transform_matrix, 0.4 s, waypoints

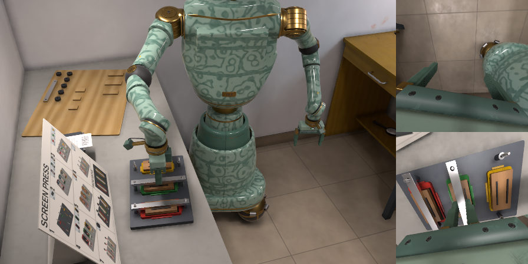R 653 -266 859, 1 -1 -100, -99 -12 0, 17. L 83 406 527, 1 0 -100, 0 -100 0, 110. Base. Camera 1552 -152 1744, -79 1 -61, 1 100 0
right matrix: 0.123 -0.992 0.006 0.653 -0.992 -0.123 -0.014 -0.266 0.015 -0.005 -1.000 0.859; gripper: 0.017
left matrix: 1.000 -0.002 0.008 0.083 -0.002 -1.000 0.002 0.406 0.008 -0.002 -1.000 0.527; gripper: 0.110
base: 0.000 0.000 0.000

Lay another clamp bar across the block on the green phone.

right matrix: 0.123 -0.992 0.006 0.652 -0.992 -0.123 -0.014 -0.267 0.014 -0.005 -1.000 0.856; gripper: 0.011
